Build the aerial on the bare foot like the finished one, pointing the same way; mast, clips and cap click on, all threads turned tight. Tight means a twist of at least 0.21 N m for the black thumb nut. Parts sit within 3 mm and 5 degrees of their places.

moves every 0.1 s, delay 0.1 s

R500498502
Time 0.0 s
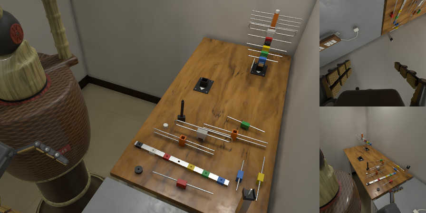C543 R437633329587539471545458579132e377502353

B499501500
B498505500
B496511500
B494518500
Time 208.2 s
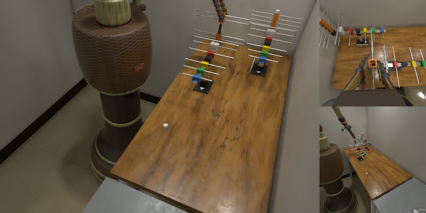C543 R578631568543588480457500410023e490486560

hold
hold
R499501500
R499503500
R498505499
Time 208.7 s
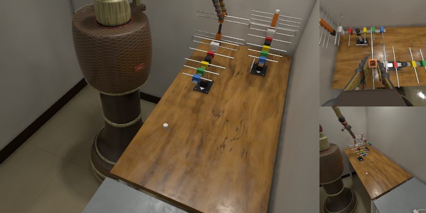C543 R578631567543588480457500410023e490486560

R498505499
R498506500
R498506500
R498506500
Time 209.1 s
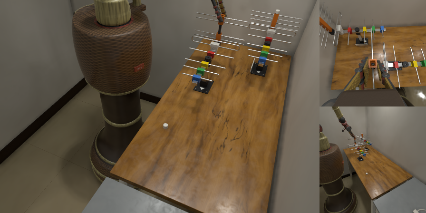C543 R578634567543588480457500410023e491488560

R499506500
R498508500
R498510500
R498514500
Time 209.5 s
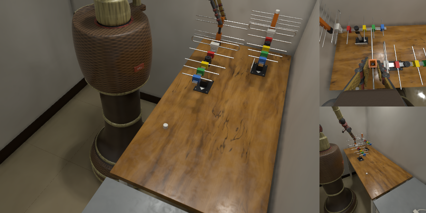C543 R578638567543588479457500410023e493490561

R498518500500500500500
R498517500
R499512501
R498505500
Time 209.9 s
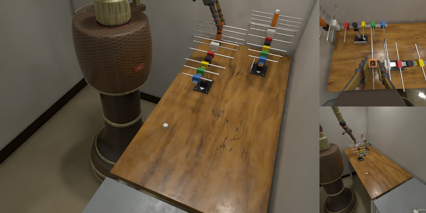C543 R578645567542588479457499410023e496495562

R498501500500500500500
R498498500
hold
hold
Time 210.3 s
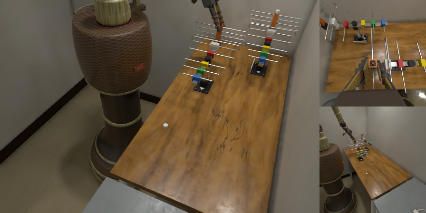C543 R578647567542588479457500410023e497496562

R498498500500500500513
hold
hold
hold
hold
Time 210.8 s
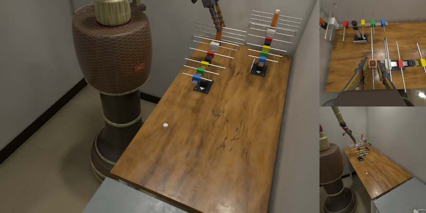C543 R578647567542588479457499410027e497496562

hold
hold
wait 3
R499490500
R499480500
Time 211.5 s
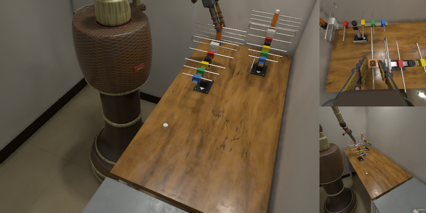C543 R578647567542588479457499410036e497496562

R499467499
R499462495
R502466486500502500500
R505477474500505501512
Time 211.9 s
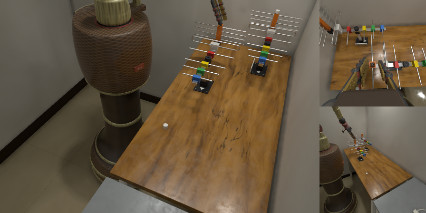C543 R578636567542588480457500410036e492489560

R509490458501508502500
R512498444501511503500
R513503434502513504500
R513503430502513504500
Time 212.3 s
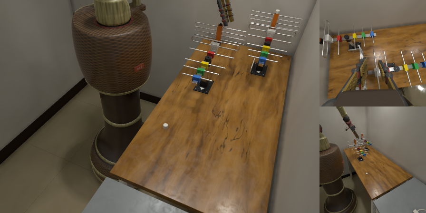C543 R583631548537590476447500415036e493486554

R513502429503513504500
R512502430503512503500
R509503433503512503500
R505506437502511503500
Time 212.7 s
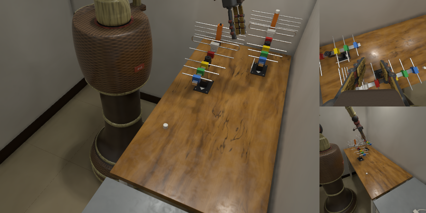C543 R589633520527593476433500426048e502487542

R499509441502510503500
R492512444503509503500
R485515447503509503500
R478518450503509503500
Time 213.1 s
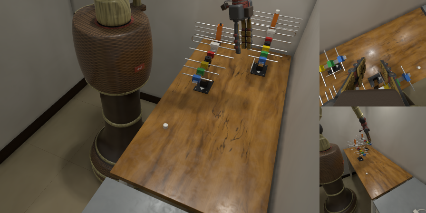C543 R589637499520595477425500434048e508491530

R471522454503509503500
R465525457504508502500
R458529461504508502500
R452531465504509503500
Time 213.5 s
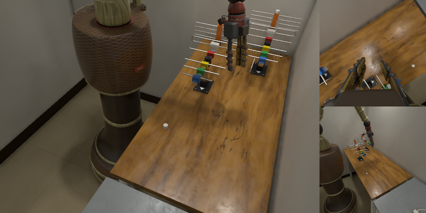C543 R578648478513597481417501445048e510495517

R446534470505509503500
R443535474505509503500
R439536477505510503500
R439535480505510503500
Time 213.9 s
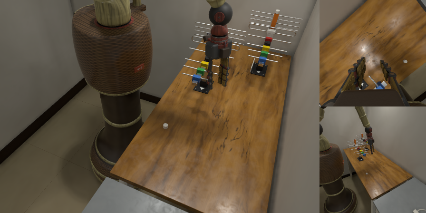C543 R560660467508599486411501454048e509501504

R438536482505510502500
R438536483504510502500
R438536484504511502500
R439535484504512502500
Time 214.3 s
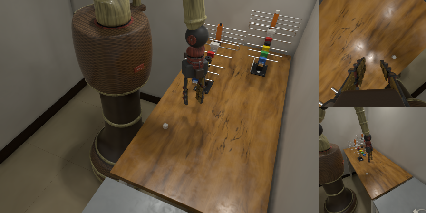C543 R533677458503600493405501469048e505508489

R444533485504512501500
R451528487503510501500
R464520491502508501500
R477512494501505500500
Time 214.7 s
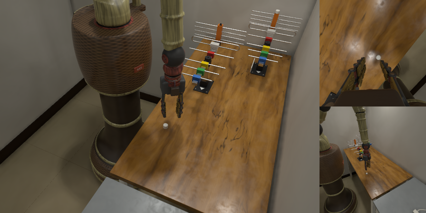C543 R511690452501600499401501484048e498518473

R489505497
hold
Re508500493
hold
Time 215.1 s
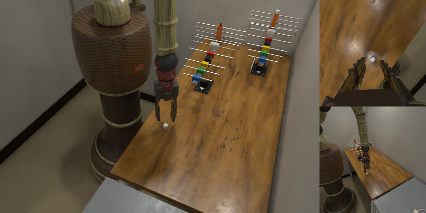C543 R507693450501600500401501487048e495521468

Re507500494
hold
Re506501495
hold
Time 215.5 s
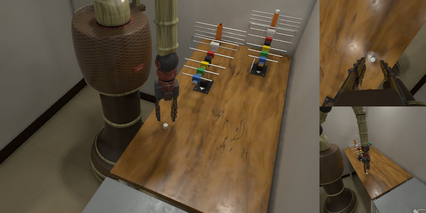C543 R507693450501600499401501487048e495521468

R499502501
R499509501500501501500
R499517501
R499523501
R499524501500500500491
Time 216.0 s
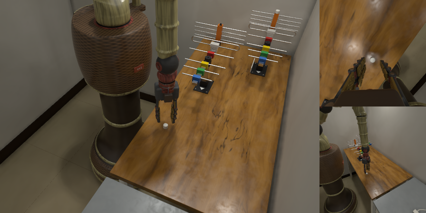C543 R507695450500600500401500487048e497525466

R499520501
R499512500
R499505501
Re504503493
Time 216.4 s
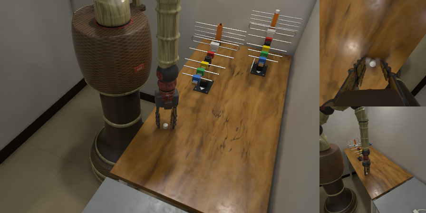C543 R507705450499600500401499488046e499533463

hold
R499498501500500500471
hold
hold
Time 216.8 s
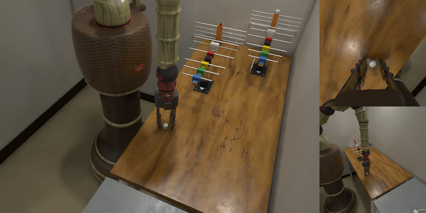C543 R507705450500600500401500487036e499533463

hold
hold
hold
hold
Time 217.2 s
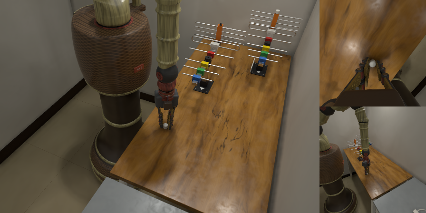C543 R507705450500600500401500487020e499533463

hold
hold
hold
R499490500
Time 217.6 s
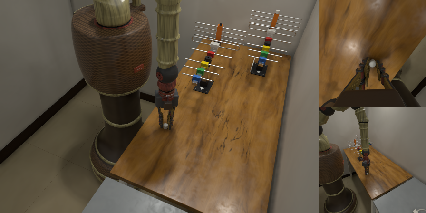C543 R507705450500600500401500487019e499533463

R499479500
R500461500500501500500
R499448501500503500500
R500434500500505500500
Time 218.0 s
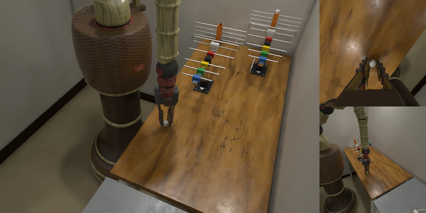C543 R507700450500600500401500488019e497526465

R499428501501507500500
R500424501501508500500
R500424501501508500500
R501426502501508501500
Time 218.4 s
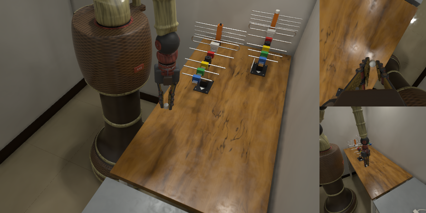C543 R507671451500600499400500496019e488503479

R503429506501507501500
R509435515
R516442525
R523455537501498500500
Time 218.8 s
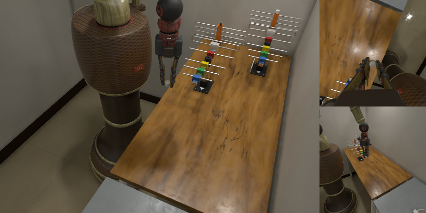C543 R509643453500600499400500505019e477484498

R529467545501495500500
R533482553501492500500
R537491558501490500500
R539497562501489499500
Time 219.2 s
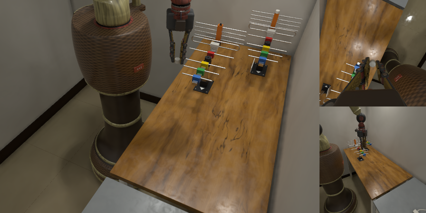C543 R519629470500600499400500500019e475477515

R540498564501489499500
R539499565502489499500
R539499565502488499500
R540499564502488499500
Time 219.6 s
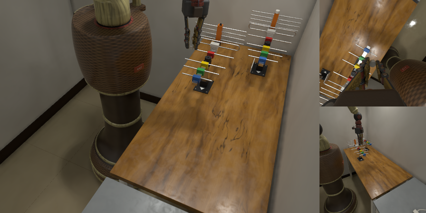C543 R533629492499600498401499487019e479476526

R540499563502489499500
R540499563502490499500
R540499564501490499500
R539499565501490499500
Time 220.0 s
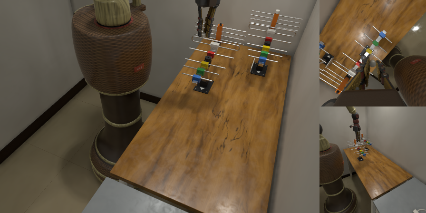C543 R551629520500600499405499470019e487478534

R539499565502491499500
R539499564502492499500
R539499562502492499500
R536502557501493499500
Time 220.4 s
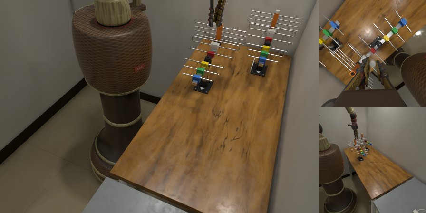C543 R567629546500600499409499459019e496482544

R530506549501495499500
R519511533501497499500
R509513517
R502509505
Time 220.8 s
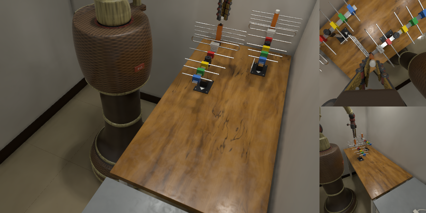C543 R578631564500600499412499452019e506487553

hold
hold
hold
hold
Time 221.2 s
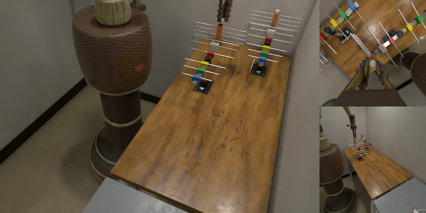C543 R580634566501600500412501452019e507488554

R499499501
hold
R497500501
R496502502499500500500
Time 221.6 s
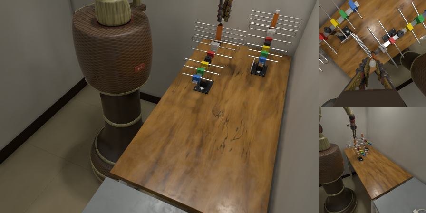C543 R580634567501600500413501452019e508489554

R497504502
R498504501
R498504500
R498504500
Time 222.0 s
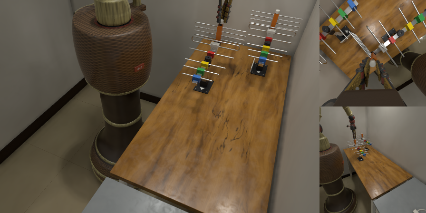C543 R579636567500600499412500452019e509490555

R498505500
R498505500
R497505500500500501500
R496505500
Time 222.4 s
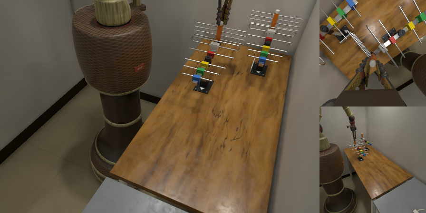C543 R579638567500600499412500452019e510490555

R495508500
R494510500
R493512500
R493514499500500502500
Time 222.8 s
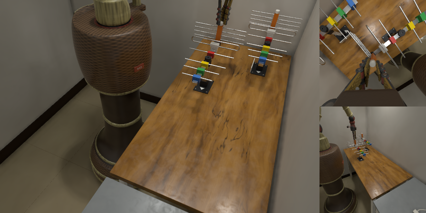C543 R579638567501600499412500452019e510491555

R492515499
R499498500500500501500
R498498500
R499499501
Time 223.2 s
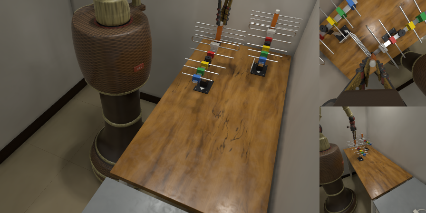C543 R579639567500600499412500452019e510491555

hold
hold
hold
R498497501500500501500
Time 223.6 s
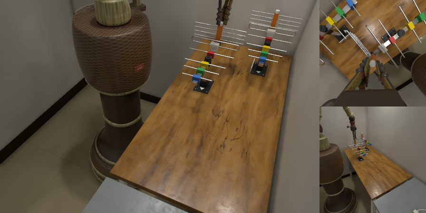C543 R579638567499600499412499452019e510491555

R498496501
hold
hold
R498498500
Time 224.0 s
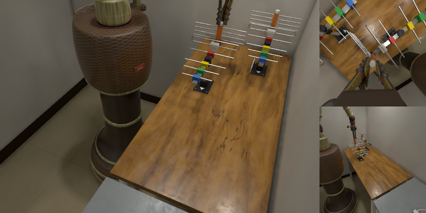C543 R579638567498600499412498452019e510491555

hold
hold
hold
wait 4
R498498500500500500514
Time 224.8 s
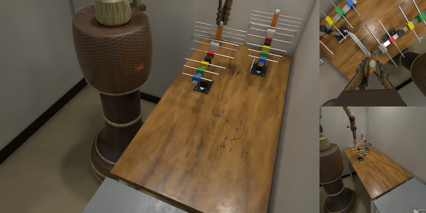C543 R579638567499600499412499452019e510491555

hold
hold
hold
hold
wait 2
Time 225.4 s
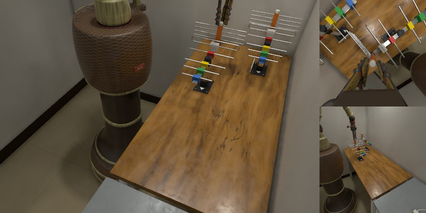C543 R579638567499600499412498452029e510491555

hold
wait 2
R498489501
R497478501
R494463500
